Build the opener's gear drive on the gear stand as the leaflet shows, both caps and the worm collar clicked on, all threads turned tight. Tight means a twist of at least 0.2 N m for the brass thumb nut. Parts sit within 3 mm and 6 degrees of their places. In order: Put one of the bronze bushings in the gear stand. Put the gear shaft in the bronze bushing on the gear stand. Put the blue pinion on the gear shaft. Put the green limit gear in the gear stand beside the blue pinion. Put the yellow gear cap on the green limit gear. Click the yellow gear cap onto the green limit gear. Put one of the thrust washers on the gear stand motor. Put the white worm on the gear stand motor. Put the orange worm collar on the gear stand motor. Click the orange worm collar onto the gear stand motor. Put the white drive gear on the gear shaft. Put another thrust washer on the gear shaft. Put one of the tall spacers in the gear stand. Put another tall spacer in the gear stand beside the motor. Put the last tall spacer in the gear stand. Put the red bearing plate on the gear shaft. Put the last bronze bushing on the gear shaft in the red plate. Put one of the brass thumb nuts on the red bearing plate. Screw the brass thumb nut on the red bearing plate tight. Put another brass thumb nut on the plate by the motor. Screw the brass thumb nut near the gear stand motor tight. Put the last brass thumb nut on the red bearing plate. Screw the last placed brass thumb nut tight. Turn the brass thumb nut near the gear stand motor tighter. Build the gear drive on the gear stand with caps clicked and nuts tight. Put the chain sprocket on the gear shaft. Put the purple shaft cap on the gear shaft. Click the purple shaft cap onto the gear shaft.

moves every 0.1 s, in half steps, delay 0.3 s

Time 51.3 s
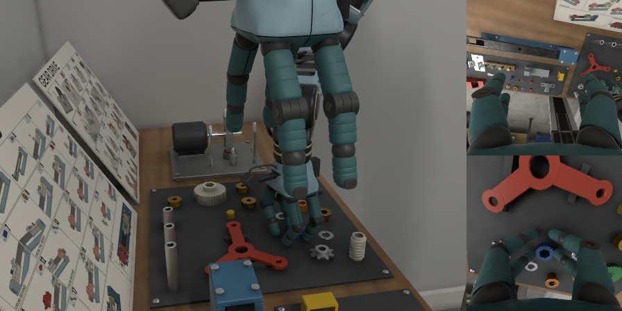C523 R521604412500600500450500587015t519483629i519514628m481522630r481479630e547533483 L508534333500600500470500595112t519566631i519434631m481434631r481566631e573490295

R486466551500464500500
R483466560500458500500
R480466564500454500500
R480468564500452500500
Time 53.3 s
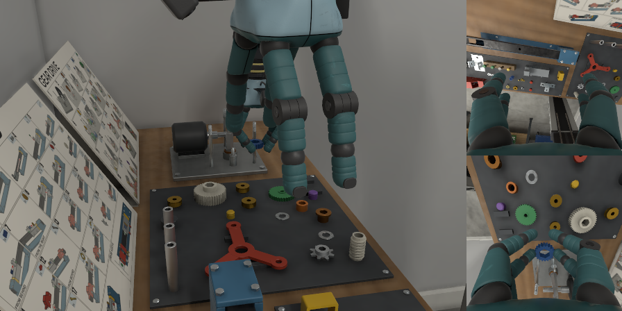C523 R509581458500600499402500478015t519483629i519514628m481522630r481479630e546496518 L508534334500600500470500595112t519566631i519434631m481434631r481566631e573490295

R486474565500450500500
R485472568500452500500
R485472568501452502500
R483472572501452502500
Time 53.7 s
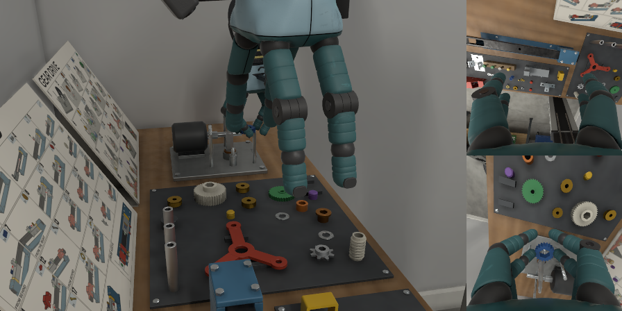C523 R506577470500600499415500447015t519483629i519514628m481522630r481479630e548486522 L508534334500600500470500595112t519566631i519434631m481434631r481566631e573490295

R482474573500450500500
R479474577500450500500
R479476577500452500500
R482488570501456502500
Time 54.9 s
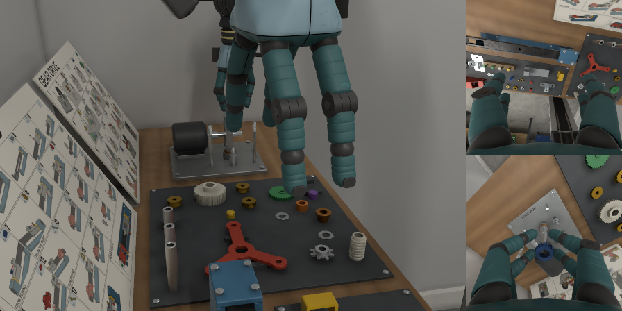C523 R499574495500600499459500409015t519483629i519514628m481522630r481479630e553473525 L508534334500600500470500595112t519566631i519434631m481434631r481566631e573490295

hold
hold
R502498496
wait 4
R506512501
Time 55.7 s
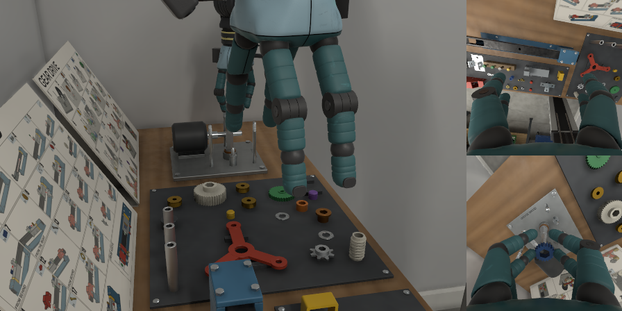C523 R499574495500600500459500409015t519483629i519514628m481522630r481479630e553473525 L508534334500600500470500595112t519566631i519434631m481434631r481566631e573490295

R506528501
R506548501
R504560499
R503558498
R503552501
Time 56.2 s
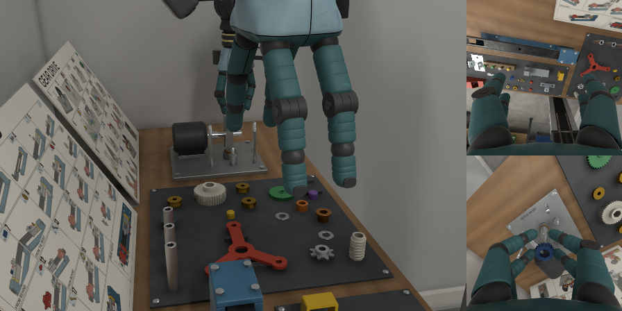C523 R500577495500600500459500409015t519483629i519514628m481522630r481479630e552475525 L508534334500600500470500595112t519566631i519434631m481434631r481566631e573490295

R503538501
R503528501
hold
R502506499
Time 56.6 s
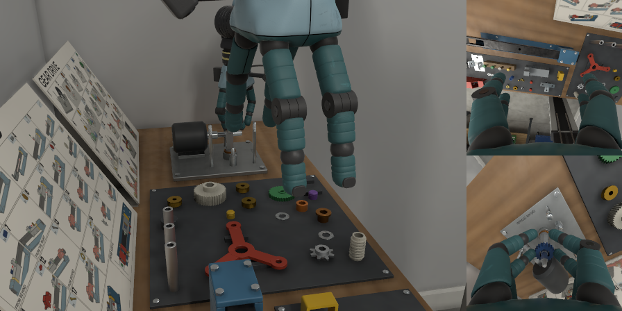C523 R500587495501600500459500409015t519483629i519514628m481522630r481479630e550482524 L508534334500600500470500595112t519566631i519434631m481434631r481566631e573490295

hold
hold
hold
R503518501
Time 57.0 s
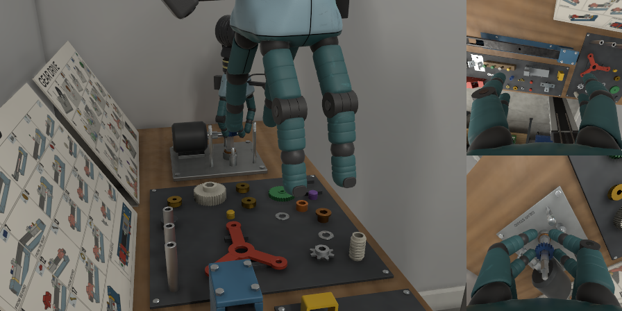C523 R500590495500600500459500409015t519483629i519514628m481522630r481479630e550484523 L508534334500600500470500595112t519566631i519434631m481434631r481566631e573490295

R503536501
R503544501
R503536501
R503522501
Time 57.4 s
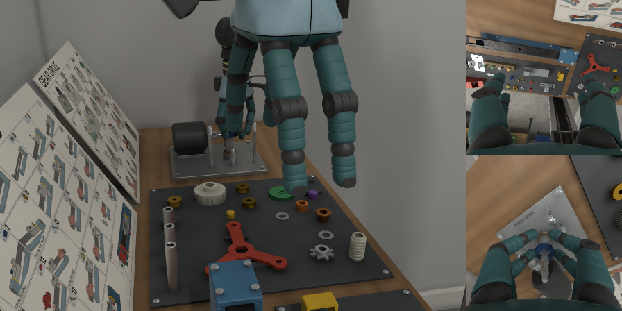C523 R500592495500600500459500409015t519483629i519514628m481522630r481479630e550486523 L508534334500600500470500595112t519566631i519434631m481434631r481566631e573490295

hold
hold
hold
hold
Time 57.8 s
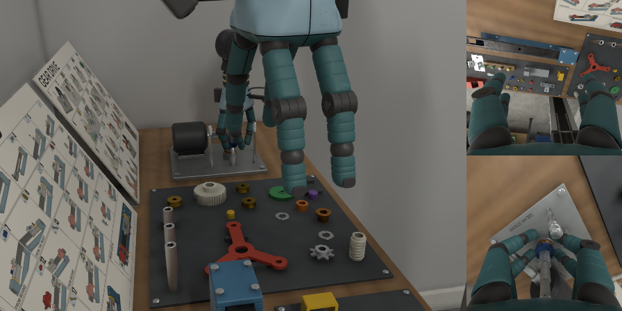C523 R500597495500600500459500409015t519483629i519514628m481522630r481479630e549490522 L508534334500600500470500595112t519566631i519434631m481434631r481566631e573490295

Ri500501500m500492498r500507498
Rt500497501i500504501m500496499r500503499
Rt500493501i500510502m500502500r500497500
Rt500491502i500511503m500504501r500495501
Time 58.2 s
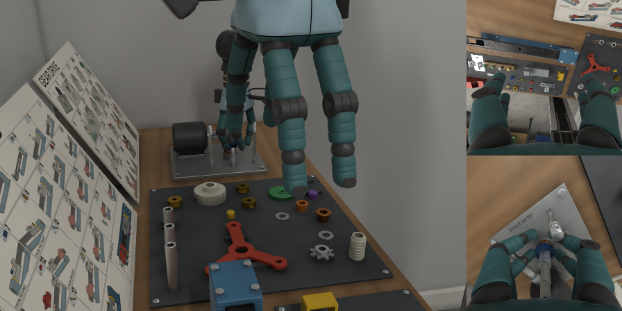C523 R500597495500600500459500409015t519483629i519514628m481522630r481479630e549490522 L508534334500600500470500595112t519566631i519434631m481434631r481566631e573490295

Ri500509502m500504501r500495501
hold
hold
Rr500499500
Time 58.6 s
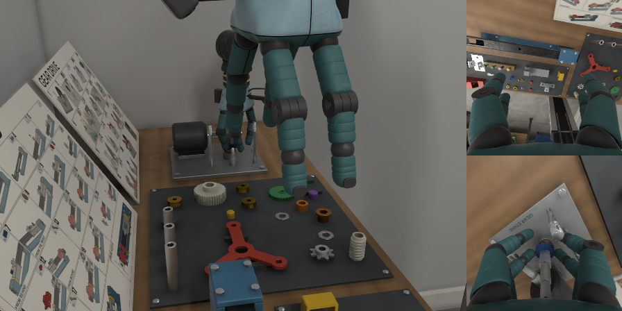C523 R500597495500600500459500409033t519475631i519524631m481525631r481475631e549490522 L508534334500600500470500595112t519566631i519434631m481434631r481566631e573490295

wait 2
R502480499
R502458499
R503430498
R506412494500502500500
R515402475500508500500
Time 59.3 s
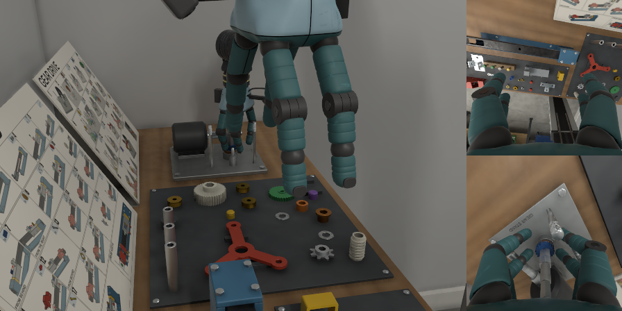C523 R500596496500600500459500409036t519474631i519526631m481527631r481473631e549487523 L508534334500600500470500595112t519566631i519434631m481434631r481566631e573490295

R526406453500514500500
R542426426500526500500
R550452406500534500500
R554478398499542498500
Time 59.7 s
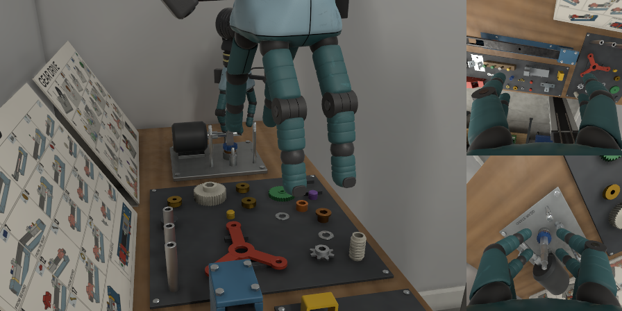C523 R501582494500600500456500410036t519474631i519526631m481527631r481473631e552476525 L508534334500600500470500595112t519566631i519434631m481434631r481566631e573490295

R554498398499544498500
R550512403499544498500
R550522406500544500500
R548534407498546501500
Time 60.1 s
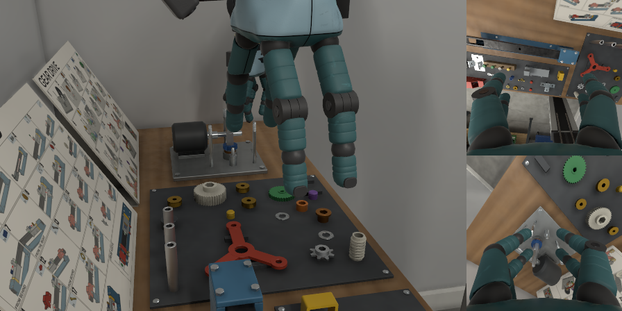C523 R508574478500600500439500420036t519474631i519526631m481527631r481473631e551477525 L508534334500600500470500595112t519566631i519434631m481434631r481566631e573490295

R548542410498546501500e477582472
R543556418498544501500e478588464
R538566428500540500500
R529574449500536500500
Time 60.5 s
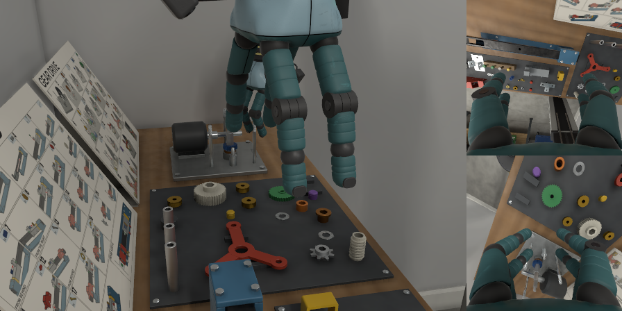C523 R516578463500600500421500439036t519474631i519526631m481527631r481473631e548490521 L508534334500600500470500595112t519566631i519434631m481434631r481566631e573490295

R519572470500530500500
R510560486498520501500
R507544496498512501500
R504526499
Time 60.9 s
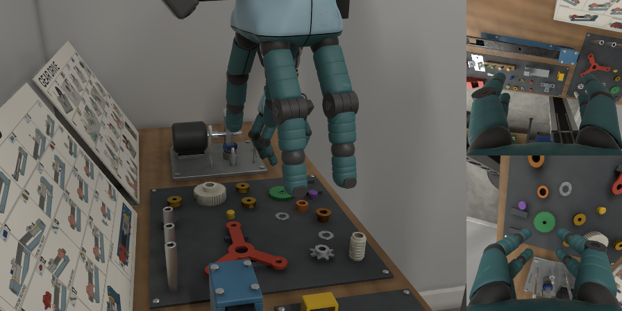C523 R522591451500600501408501461036t519474631i519526631m481527631r481473631e546503515 L508534333500600500470500595112t519566631i519434631m481434631r481566631e573490295

hold
R500504500501502502500
hold
hold
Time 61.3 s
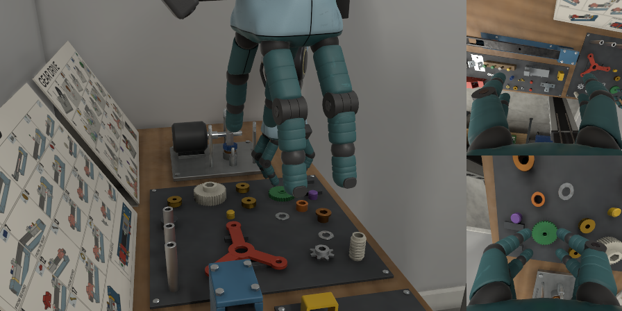C523 R522597451500600500406500465036t519474631i519526631m481527631r481473631e547507514 L508534334500600500470500595112t519566631i519434631m481434631r481566631e573490295

hold
R502516499t500497500i500503500m500502500r500498500
R502530499
R502538499r500498500
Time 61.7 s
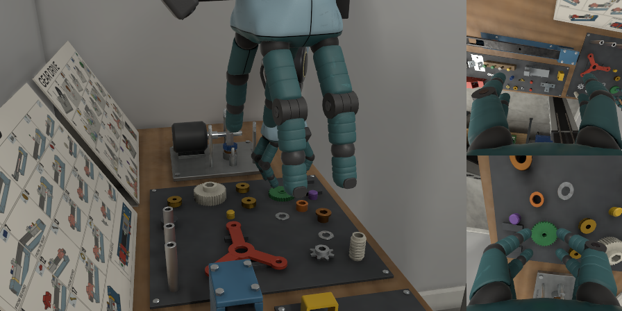C523 R522597451500600501406500466036t519474631i519526631m481527631r481473631e547507514 L508534334500600500470500595112t519566631i519434631m481434631r481566631e573490295

R503534501
R503522501
hold
hold
